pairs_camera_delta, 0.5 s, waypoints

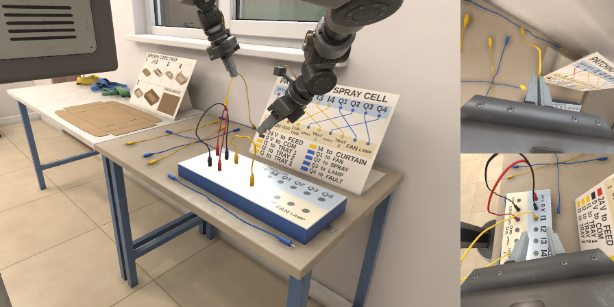R 99 -73 895, -54 55 64, 57 -33 76, 36. L 13 -293 1173, 41 82 39, 74 -6 -67, 2. Base. Camera 1208, 1 -92 -40

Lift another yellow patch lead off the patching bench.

R: position x=+0 y=+0 z=+0 rotation rx=+0.0 ry=+0.0 rz=+0.1 | L: position x=+2 y=-91 z=-45 rotation rx=-3.6 ry=+10.3 rz=-6.2 grip=-2 | base forward=+0 left=+0 turn_left=+0.0
